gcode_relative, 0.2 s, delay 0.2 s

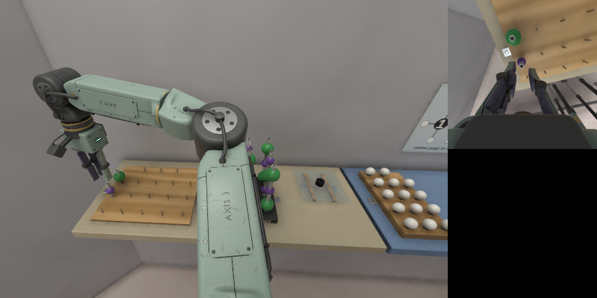R 645 392 107, 0 -1 -100, -26 -97 1, 24. Camera 243 9 501, 81 8 -58, 9 -100 0

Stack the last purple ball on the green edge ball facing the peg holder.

G91 G1 X0.5 Y0.8 Z-3.0
